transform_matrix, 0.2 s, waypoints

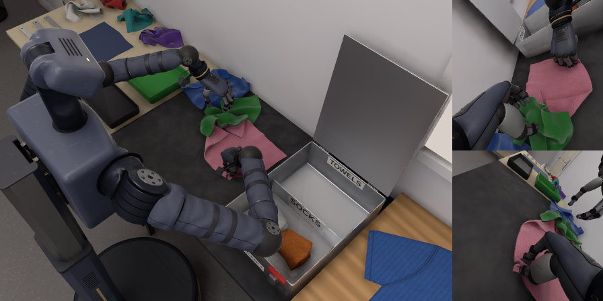R 462 -99 817, 1 0 -100, 22 97 0, 1, tips 15 32 125, 21 48 125, 8 49 126, -12 47 122, -28 49 110. L 577 91 923, 0 0 -100, -46 89 0, 43, tips 15 -18 125, 21 -76 125, 4 -76 125, -12 -76 122, -27 -78 109. Base. Camera -125 -738 2062, 41 46 -79, 73 -68 -1
right matrix: -0.974 0.224 0.005 0.462 0.224 0.975 0.001 -0.099 -0.005 0.002 -1.000 0.817; gripper: 0.001; thumb: 0.015 0.032 0.125; index: 0.021 0.048 0.125; middle: 0.008 0.049 0.126; ring: -0.012 0.047 0.122; little: -0.028 0.049 0.110
left matrix: -0.890 -0.456 -0.003 0.577 -0.456 0.890 -0.003 0.091 0.004 -0.002 -1.000 0.923; gripper: 0.043; thumb: 0.015 -0.018 0.125; index: 0.021 -0.076 0.125; middle: 0.004 -0.076 0.125; ring: -0.012 -0.076 0.122; little: -0.027 -0.078 0.109
base: 0.000 0.000 0.000

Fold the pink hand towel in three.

right matrix: -0.974 0.225 0.000 0.454 0.225 0.974 0.001 -0.100 0.000 0.001 -1.000 0.822; gripper: 0.000; thumb: 0.019 0.066 0.110; index: 0.019 0.030 0.116; middle: 0.005 0.039 0.120
left matrix: -0.890 -0.456 -0.004 0.577 -0.456 0.890 -0.003 0.091 0.005 -0.001 -1.000 0.923; ring: -0.012 -0.077 0.122; little: -0.028 -0.079 0.109
